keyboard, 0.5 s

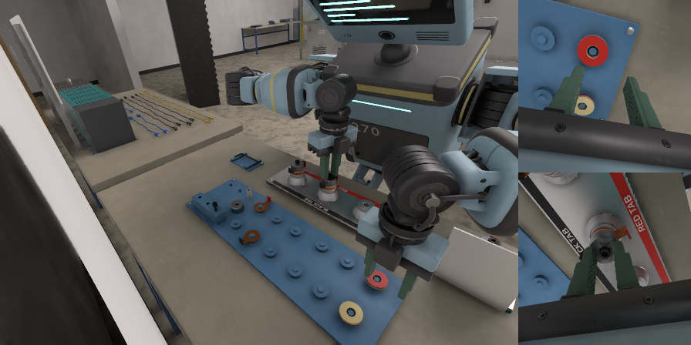R 157 378 567, 0 100 1, 91 -1 42, 21. L 189 408 270, 1 100 0, 68 0 -74, 48. Base. Camera 1347, -4 54 84, 100 7 0

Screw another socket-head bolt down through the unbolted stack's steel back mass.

R> x21
